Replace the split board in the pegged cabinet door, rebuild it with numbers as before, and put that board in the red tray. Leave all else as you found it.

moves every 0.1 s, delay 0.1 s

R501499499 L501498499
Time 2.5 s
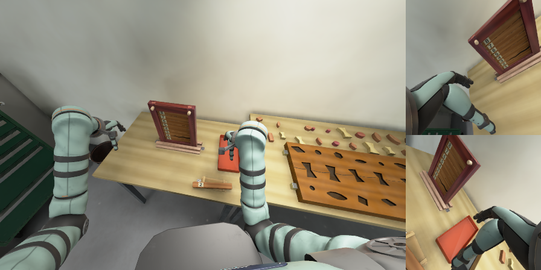C548 R528616331500600500489500599081t513490603i518589604m503590605e544625260 L416609337500600500511500401080t513510603i518411604m503410605e409613260

Re505500502
Re510501504
hold
hold
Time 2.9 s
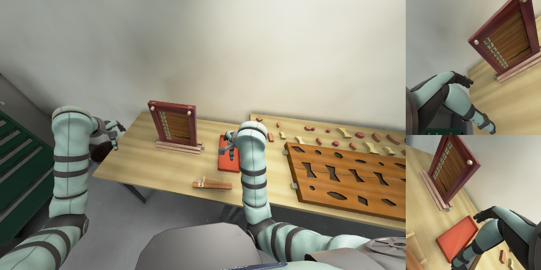C548 R528616331500600500489500599081t513490603i518589604m503590605e546625260 L416609337500600500511500401080t513510603i518411604m503410605e409613260

hold
hold
B501505496
B504516488
B508529478
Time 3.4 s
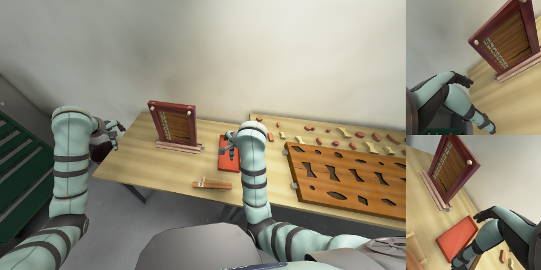C548 R527616331500600500489500599081t513490603i518589604m503590605e545625261 L415608337500600500511500401080t513510603i518411604m503410605e408613260

B511540469
B514549461
B516555457
B516557456
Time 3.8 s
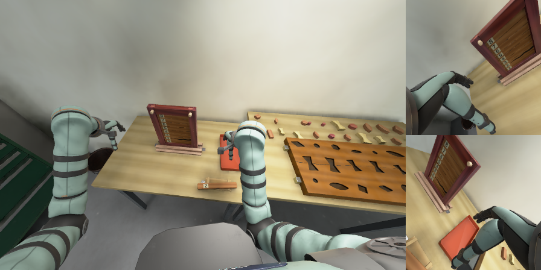C548 R527616332500600500489500599081t513490603i518589604m503590605e545625261 L415608338500600500511500401080t513510603i518411604m503410605e408613261

B515554458
B514548462
B511540468
B508529477
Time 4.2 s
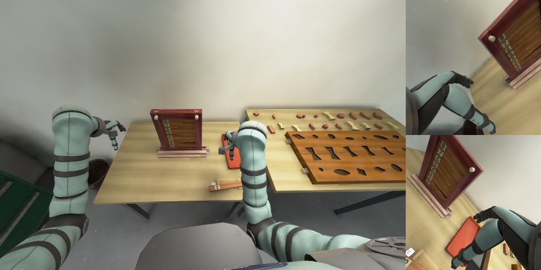C548 R528616331501600500489500599081t513490603i518589604m503590605e548625261 L416609337501600500511500401080t513510603i518411604m503410605e411613261

B504515488
hold
hold
hold
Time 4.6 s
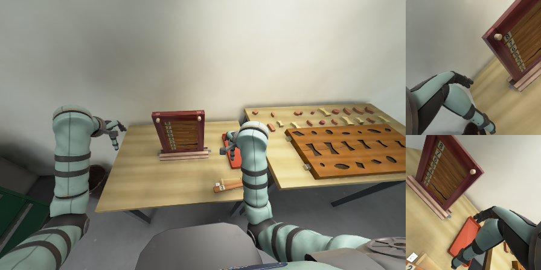C548 R529616331500600500489500599081t513490603i518589604m503590605e548625260 L417609337500600500511500401080t513510603i518411604m503410605e411613260

hold
hold
hold
hold
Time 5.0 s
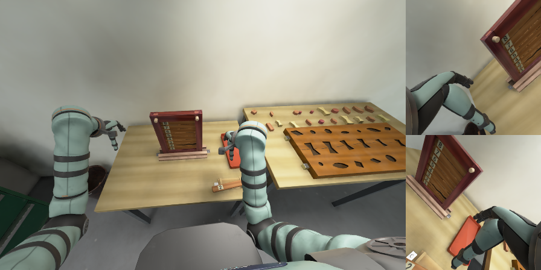C548 R527616331500600500489500599081t513490603i518589604m503590605e546625261 L415609337500600500511500401080t513510603i518411604m503410605e409613260

hold
hold
R501501499e507502503 L502500499
R500508500e519509508 L500508500e489504499
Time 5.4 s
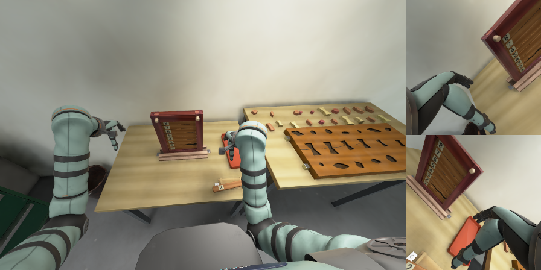C548 R528616331500600500489500599081t513490603i518589604m503590605e546625261 L416609337500600500511500401080t513510603i518411604m503410605e409613260

R501516500e526517512 L500517500e479509498
R501522500e529522513 L500522500e477513497
R500526500e532521513 L500525500500500500500e477513496
R501523499e527519513 L501522499e479511498
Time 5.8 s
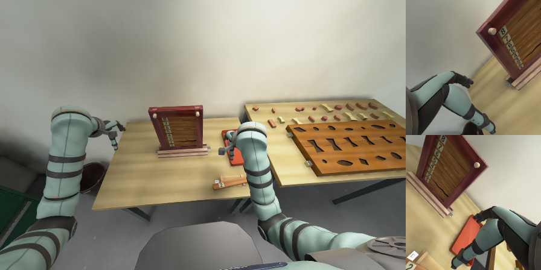C549 R528617329501600500489500599081t513490603i518589604m503590605e557625262 L416610335500600500511500401080t513510603i518411604m503410605e402610256

R501519498e522518513 L501519498e479510499
R501517499e519517515 L501517498e478507500
R501517499e511518512 L500516499e474502501
R501512499e496522509 L500511499e471495502
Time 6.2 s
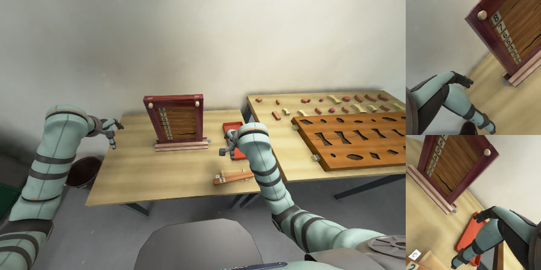C552 R528617324500600500489500599081t513490603i518589604m503590605e569623263 L416609330500600499511499401080t513510603i518411604m503410605e393604250

R500504499e490516506 Le473485501
Le484485500
hold
hold
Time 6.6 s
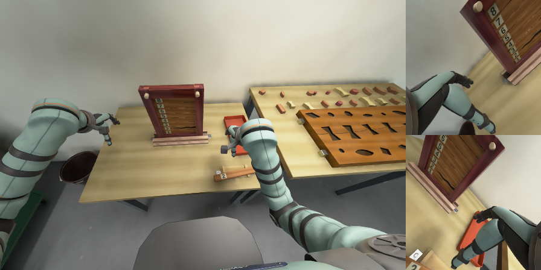C553 R529613320500600500489500599081t513490603i518589604m503590605e567622261 L417605326500600499511499401080t513510603i518411604m503410605e383592246

hold
hold
Lm500502500
L501499499i498500500m500517498
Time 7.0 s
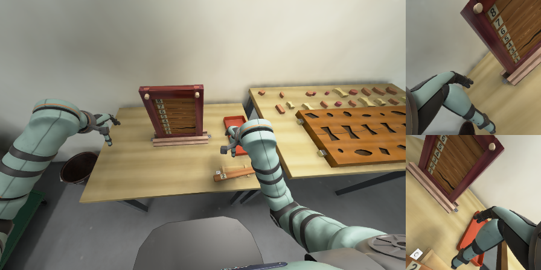C553 R529613321500600500489500599081t513490603i518589604m503590605e567622262 L417605327500600499511499401080t513510603i518411604m503410605e382592247

Li496500500m500540486
Li496500500m501548466
Li497500500m502536461
Lm502516470
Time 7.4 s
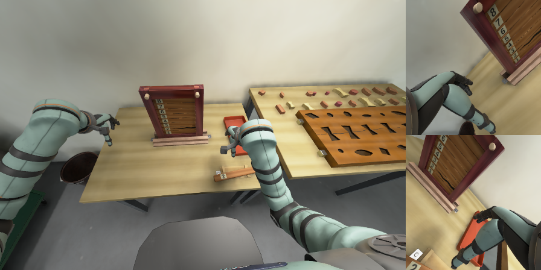C553 R529613321500600500489500599081t513490603i518589604m503590605e567622261 L417605326500600499511499401068t513510603i515411604m504447593e383592247

hold
Lm500501495
hold
Rm500498500
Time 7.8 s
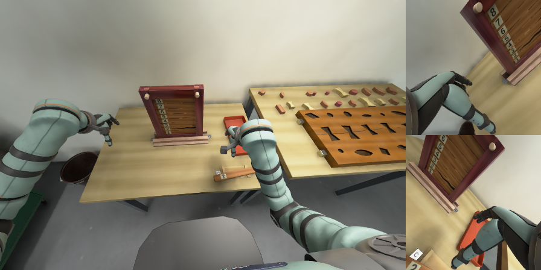C553 R529613321500600500489500599081t513490603i518589604m503590605e567622261 L417605326500600499511499401060t513511603i513411604m505464563e383592247

Ri498500500m500483498
Ri496500500m500460486
Ri495500500m501452466
Rm502464461
Rm502484470
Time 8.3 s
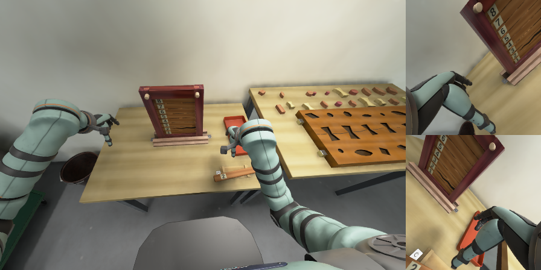C553 R529613321500600500489500599069t513490603i514589604m503553593e567622261 L417606326500600499511499401060t513511603i513411604m505464563e383593247

hold
Rm500499495
Rt500501500i500499500 Lt500499500i500501500
R500497499502499500500t500506501i500493501 L502497499502501501500t500494501i499506501
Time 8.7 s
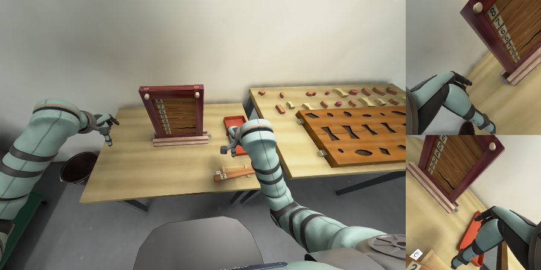C553 R529613321500600500489500599060t513490603i513587604m505537563e567622261 L417606326500600499511499401060t513511603i513411604m505464563e383593247

R498495500505498499500t500512501i500488501 L505496499505502502500t500488501i499511501
R495493500508497497500t500515501i500490500 L508494499508503504500t500485501i500515501
R492490501512496496500t500513500 L511492499511505506500t500487500i500514500
R490488502514494496500t500512500i500494499 L513491499513506507500t500488500i500513500
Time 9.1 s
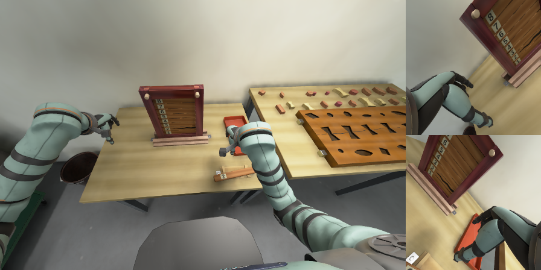C553 R527612321503600507486493599043t513500605i513575607m505536563e571621263 L418604327497600506508507401045t513500605i513422605m505464563e383594246

R489488502515494496500t500513500i500491500 L514490498515507508500t500487500i500512500
R489488502516494496500t500511500i500489500 L515490499515507508500t500492500i500507500
R490488503517493495500t500503500i500491500 L515491499515506508500t500501500i500501500
R490488503517493495500t500502500e521484515 L514491499515507508500t500498500i500503500
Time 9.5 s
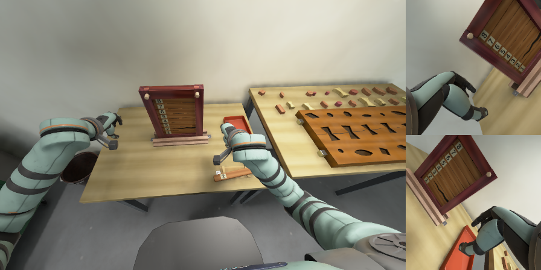C553 R522607323508595530476472593025t513514605i513566606m505536563e579617267 L424601327487595528496528404024t513486605i513436605m505464562e385598242

R489488502516494496500t500502500e517484515 L514492499515507508500t500497500
R489489502516494496500t500505499i500492498m500500499e514485514 L514491499516507508500
R489489503516493495500t500499500i500499500m500501500 L514491499515507508500i500503500
R489489503516493495500t500501500 L514492499515507508500t501482496i502519495m500500498
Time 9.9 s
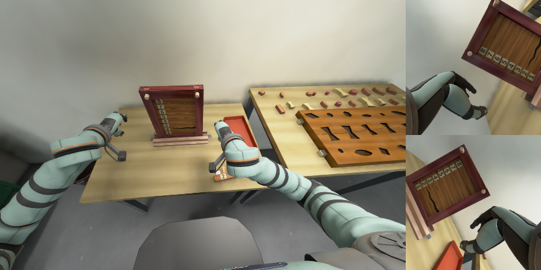C553 R517602326511583554465452580019t513517604i513560605m505536562e586611274 L430597328480583552482549414021t513484605i513439605m505464562e386601238

R490489503516493496500m500500501 L513492499515507507500t500499500i500501500m500499500
R490488503516493496500 L513491499515507508500t500501500
R489489503516494495500 L513491499516507508500i499490502m500500501
R490489504516494495500e506484514 L513492500516507507500
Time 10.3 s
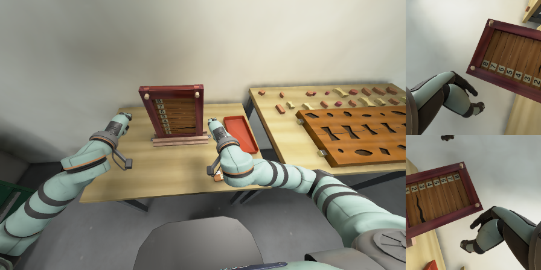C553 R512596328510566574453437562018t513518604i513561606m505537563e590605279 L436593329477567571467563430012t513478604i513444605m505463562e386603234

R490489503516493495500e506482514 L513492500515507508500
R490489503516493495500e505483513 L513492500515507508500
R490489504516494496500e503484512 L513492500515507508500
R490489504516494496500 L513492500515506508500e505506496
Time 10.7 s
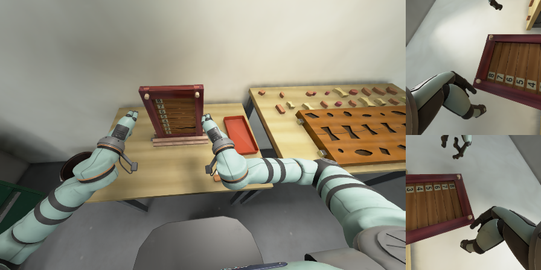C553 R507591330506545589443428540018t513518604i513561606m505536563e592598285 L441589330479545587452572451018t513482604i513439605m505464562e388605231

R490489504516493495500 L512491500516506508500e507508496
R490490504516493495500 L512492501516507508500
R490489504516494495500 L512492501515507508500
R491489507515494495500 L511492503515507507500
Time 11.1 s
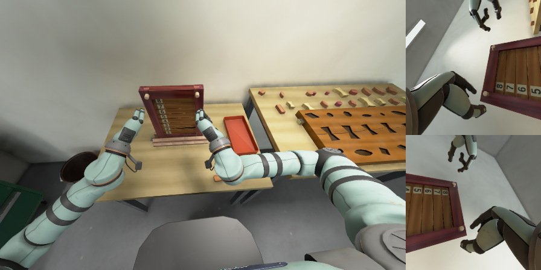C553 R502586333499521598435426516018t513518604i513561606m505536563e593591290 L447585330484521596439575474018t513482604i513439605m505464562e391609229

R491491511514494496500 L510491507514506507500
R494494514510496498500 L507495511509504505500e525516505
R497496516504498499500 L503497515504502503500e518510511
R498497512 L501498512e511505509
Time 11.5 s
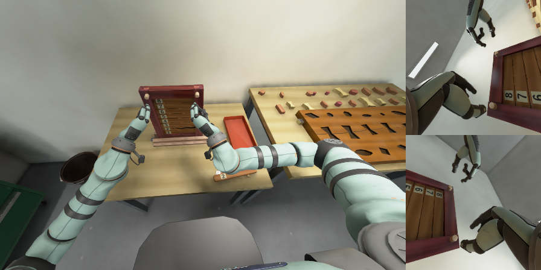C553 R498582338493501600430429496018t513518604i513561606m505536563e592586294 L451582334491501600431572493018t513482604i513439605m505464562e401617229

R500498504500500500500 L500498504e504501505
hold
hold
hold
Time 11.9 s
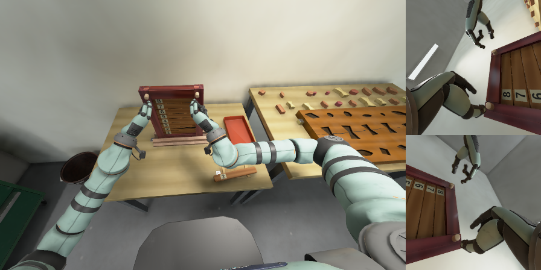C553 R498582341492500600430429495018t513518604i513561606m505536563e591584295 L451582337492500600430571494018t513482604i513439605m505464562e404618230

hold
hold
R500498499 L501496498
R500497498
L500497499
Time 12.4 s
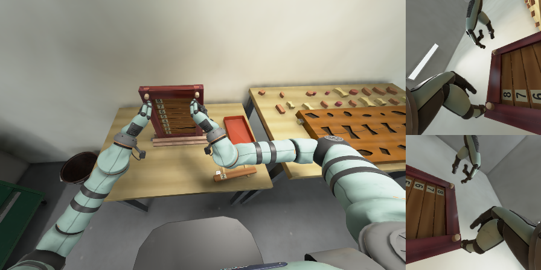C553 R498582341492500600430429495018t513518604i513561606m505536563e591584295 L452582337492500600430571494018t513482604i513439605m505464562e403617231

hold
hold
R499499506t500501500i500498500 L499499505t500498500i500502500
R498499513t500506499i500493499m500500499e496494505 L498499512t501492499i501508499m500500499e510504509
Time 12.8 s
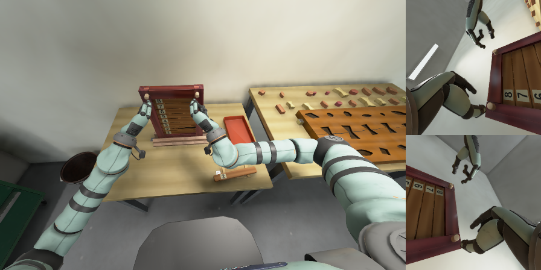C553 R498582341492500600430429495018t513518604i513561606m505536563e591584295 L451581337492500600430571494018t513482604i513439605m505464562e402617231

R497499518t500502500i500498500e495492507 L497499518t500498500i500502500m500499500e507500515
R497499521 L497499522t500491498i501509498m500500499e498494520
R498499517 L497499518t499502501i499497501m500500501e493491518
R499498511m500500501 L497498511e494492513
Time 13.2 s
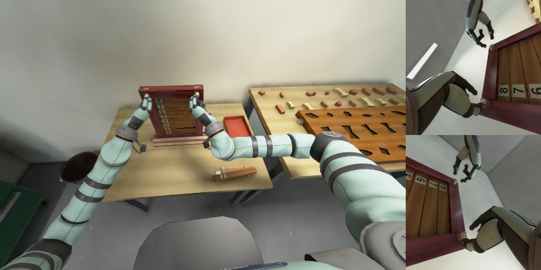C553 R497582349492500600430429495014t513521604i513557606m505536562e589582297 L450582345492500600430571494011t513477604i513444605m505463562e404616237

R499498507 L499498507i499495501e496494509
R500498505 L500498505e497496508
R500498502 Le498498505
hold
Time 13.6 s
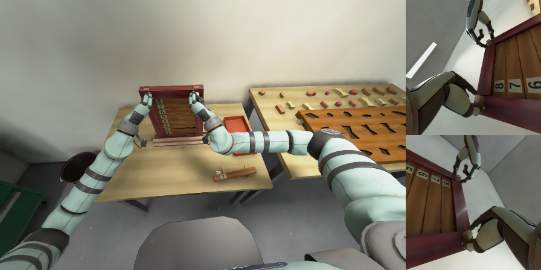C553 R496582353492500600430429495015t513520604i513558606m505536563e588581298 L449582350492500600430571494014t512479605i513442606m505463563e402614242

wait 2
R501499499
L501498499
Rt500505500i500494500 Lt500493500i500505500
hold
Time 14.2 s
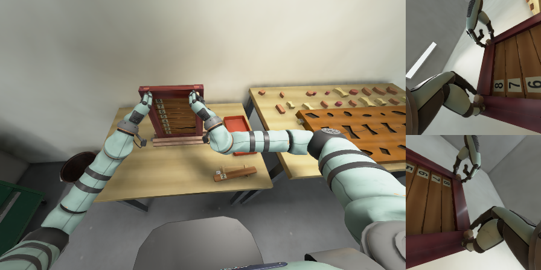C553 R496582353492500600430429495015t513520604i513558606m505536563e588581298 L449582350492500600430571494014t512479605i513441605m505463563e402614242

R500498499t500505500i500493500 Lt500493500i500506500
Rt499504500i500493500 Lt500494500i500506500
Rt500504500i501493500 L501498499t500499500i500506500
Rt500504500i500497499 Lt500500499i500506500
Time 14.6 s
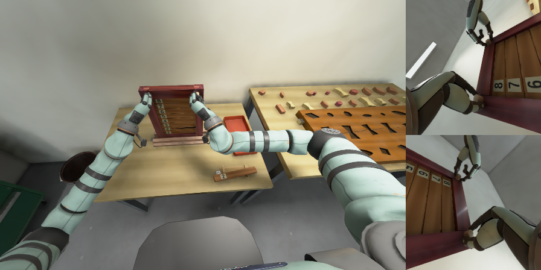C553 R496582353492500600430429495006t513525605i513552606m505536563e588581298 L449582350492500600430571494006t513474605i513447606m505463563e402614242

R501499500t501508497i502490496m500500499 L501498500t501489497i501508498m500500499
R501499501t503523490i505475488m500500498 Lt503473489i504522489m500500498
Rt505535481i508464477m500500497 L500499501t505460479i507533479m500500497
R500499501t505537478i509462474 Lt506458475i508536475
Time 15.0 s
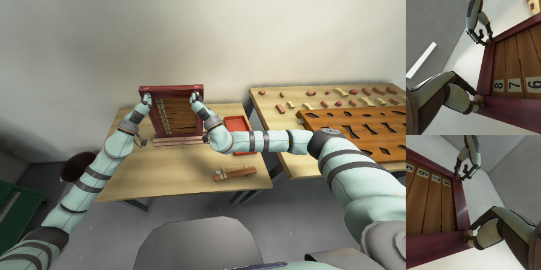C553 R496582354492500600430429495003t513527604i513550606m505536562e588581299 L449582350492500600430571494003t513473605i513450606m505463562e402613242

Rt505537478m500500497 L501498501i507536475m500500497
Lt507460475
Rm500500497 Li508536475m500500497
hold
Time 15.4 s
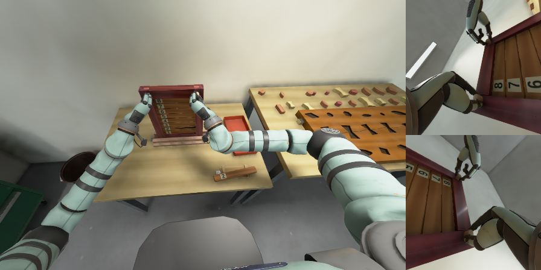C553 R496582354492500600430429494002t513528604i513549605m505537559e588581299 L449582350492500600430571494001t512471605i514450605m505463559e402613243

hold
R501499499m500500497 L501498498m500500497
R501499496 L501498496
R501498493 L501498493
R501498490m500500498 L501498490m500500498
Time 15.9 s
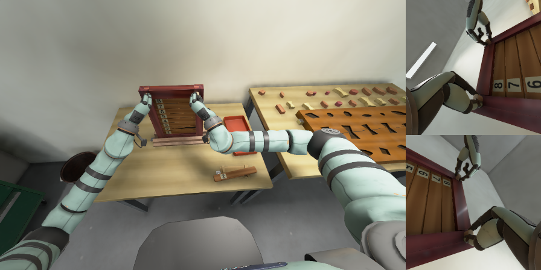C553 R496582353492500600430429495002t513528604i513549605m505537555e588581298 L449582350492500600430571494001t511471604i513450605m505463555e402614242

R502498486 L502497487501500500500
R502498483 L502497483
R502498483i509462473m500501499 L502497482e506507488
R502498484 L502496484e508507490
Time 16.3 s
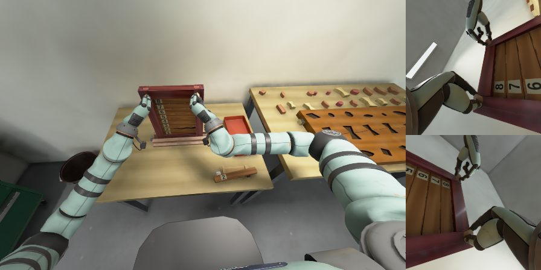C553 R496582349492500600430429495002t513529604i513549606m505537554e589582296 L450582346492500600430571494001t511471604i513450605m505463553e403615237

L502497489
hold
L501497496
R500498496 L501497498t509461475m500499499
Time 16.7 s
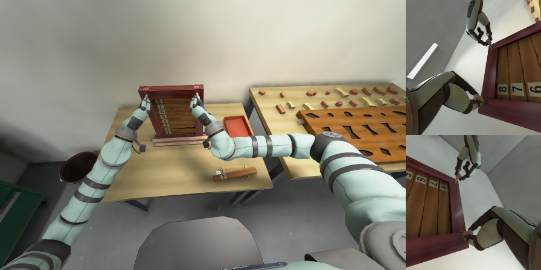C553 R497582347492500600430429495002t513528604i513549606m505538553e590583296 L450582343492500600430571494001t511471604i513450605m505463553e404617235

hold
hold
hold
hold
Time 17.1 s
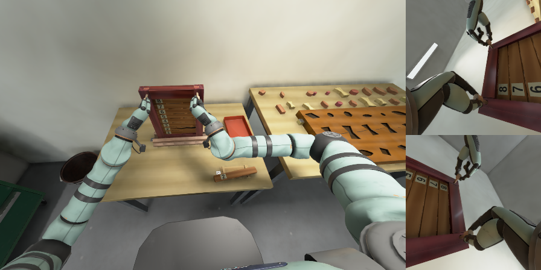C553 R497582348492500600430429495002t513528604i513549605m505538553e590583296 L450582343492500600430571494002t512471604i513450605m505462552e405617235

hold
L502497497
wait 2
R501498495
R501498493
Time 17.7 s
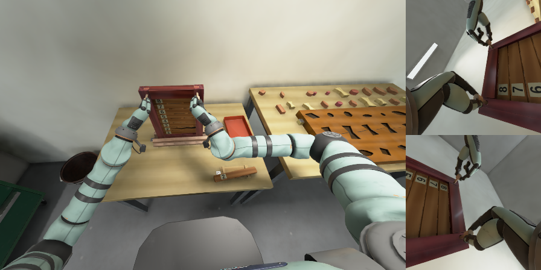C553 R497582348492500600430429495002t513528604i513549605m505538553e590583296 L450582343492500600430571494002t512471604i513450605m505462552e405617235

hold
hold
R500499498
R500499500
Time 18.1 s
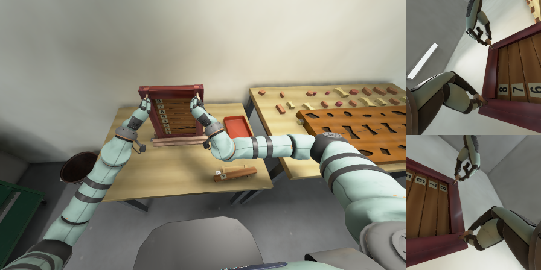C553 R497582347492500600430429495002t513528604i513549605m505538553e590583296 L450582343492500600430571494002t512471604i513450605m505462552e405617235

hold
hold
L501498498
hold
Rt504528486i506469482 Lt507469484i506529483
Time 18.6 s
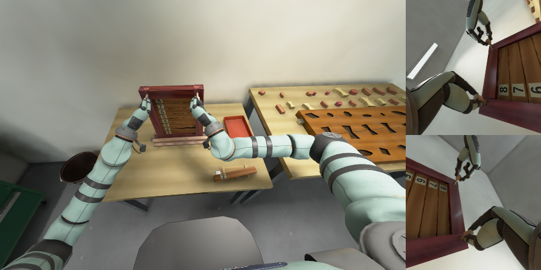C553 R497582347492500600430429495002t513528604i513549605m505538553e590583296 L450582344492500600430571494002t512471604i513450605m505462552e405617236

Rt501510497i502488496 Lt502488496i501511496
Rt500499500i500501500 Lt500501500i500499500
Rt500499500 Lt499501500i500499500
Rt500499500i499502500 Lt499502500i500499500
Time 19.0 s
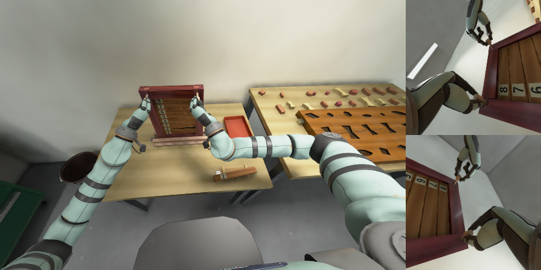C553 R497582347492500600430429495004t513527604i513550606m505538553e590583297 L450582344492500600430571494004t513472605i513449606m505462552e405617236

Rt500498500i499502500 Lt500502500i500499500
Rt500495500i499505500m500500501 Lt500506499i500495499m500500501
Rt500489500i500512499m500501503 Lt501511499i500489499m500500502
Rt500486500i500515499m500499506 Lt501514500i500485500m500500505
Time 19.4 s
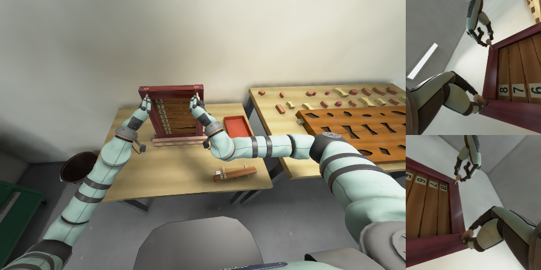C553 R497582348492500600430429495010t512523604i513554606m505538553e589583297 L450582343492500600430571495010t512476604i513445605m505462553e405617235

Rt500486500i500514499m500499504 Lt501514500i500486500m500500505
Rt500491500i500509500m500499506 Lt500509500i500492500m500500505
Lm500500505
Rm500500504 Lm500501504
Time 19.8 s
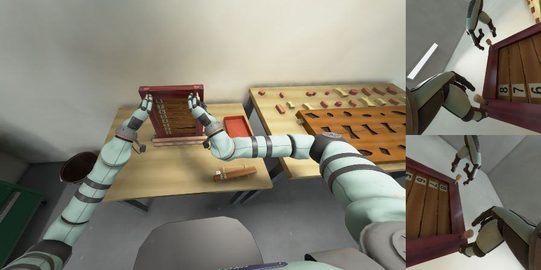C553 R497582348492500600430429495031t512509604i513570605m505537560e589583297 L450582343492500600430571495031t513490604i513431605m505462558e405617235

Lm500501503
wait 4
R500498498 L501498498
R501498493 L501498493e497499497
R502498488 L501497488e491497494
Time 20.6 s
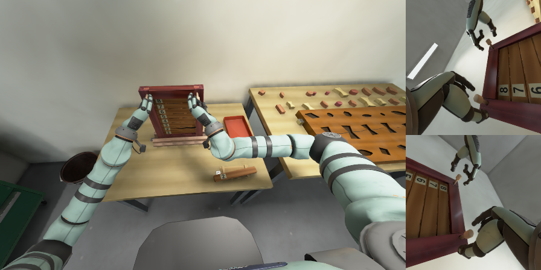C553 R496582347492500600430429495033t512508604i513570605m505537562e589583297 L450582343492500600430571495032t513491604i513430605m505463562e405617235

R501497487498500501500 L501494487498499498500e491496495
R501495489495501502500 L502493489496499496500e490494499
R500491494491502504500 L503491493492499494500e478482510
R499488498488502506500 L502488498488498492500
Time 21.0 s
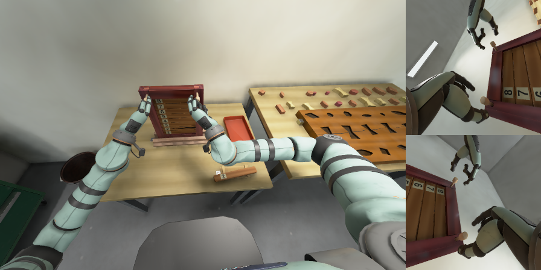C553 R497581343493504600431428498033t512508604i513570605m505537562e590584296 L451581339491503600432573492032t513491604i513430605m505463562e401615233

R499487499486503507500e494501502 L501488500486497491500
R499487499484503508500 L501488500485497490500
R499486499484503508500 L502487499485497490500
R500486499484503508500 L502486499485497490500
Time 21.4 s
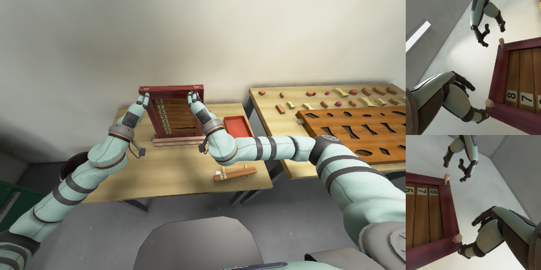C553 R497577342495525597439423517033t512508604i513570605m505537562e588586296 L451577338489524596443578474032t513491604i513430605m505463562e391605242

R500486499484503508500 L502486500485498489500
R500487500484503507500e486503504 L502487500485498489500
R499487501484503507500e485502505 L502488500485497490500
R498488501484503508500e483503504 L502488501485497490500
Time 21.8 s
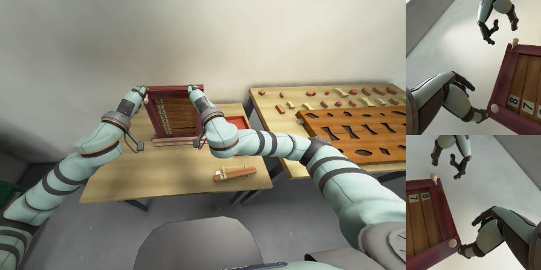C553 R496573342495548588449423539033t512508604i513570605m505537562e583588297 L452572338491547588457577454032t513491604i513430605m505463562e390600250

R498490503485503508500 L502490503485497490500
R498492505485503507500 L503492505485497490500e508489524
R497495507484503507500 L504495508485497490500e505485524
R496497509484503508500 L503496510485497490500
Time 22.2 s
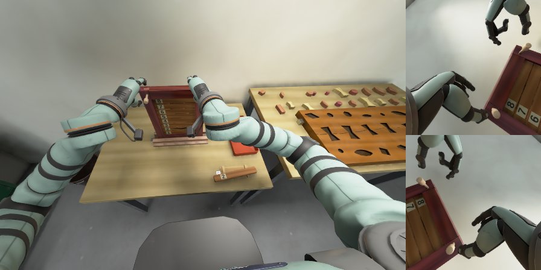C553 R495569344492567574460430559033t512508604i513570605m505537562e575589298 L453569340496567574471570435032t513491604i513430605m505463562e394596260

R495498510484503508500 L503497511485497490500
R496498510484504507500 L504498510485497490500
R496498510484504507500 L504499510486497490500
R495498510485503508500 L504499511486497490500
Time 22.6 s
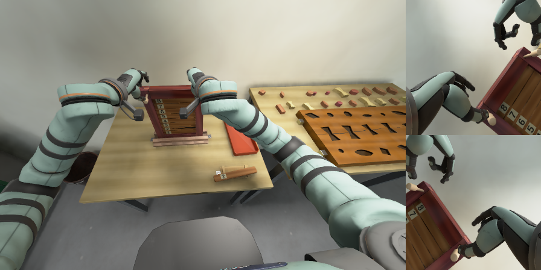C553 R493569348486583555471444577033t512508604i513570605m505537562e565590299 L454569344505582556484556419032t513491604i513430605m505463562e398591269

R496499510485503508500e486494504 L503498511485497490500
R496499510484503507500 L504498511485497490500
R496499510484503507500 L504499511486497491500
R496499510485503508500 L503499511486497491500
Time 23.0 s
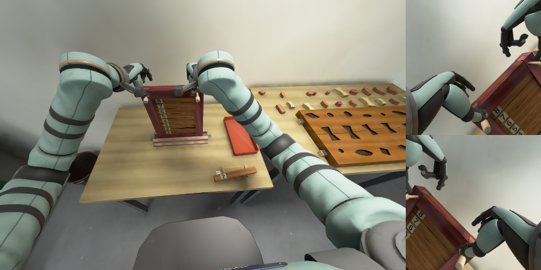C553 R490570352478592534480462590033t512508604i513570605m505537562e558588301 L456570349517592537496538407032t513491604i513430605m505463562e403586277

R496499510485503508500 L503499511486497490500
R496499510485503507500 L503499511486497490500
R496499510485503507500 L503499510487497491500
R497500509486503507500 L503499509488498491500
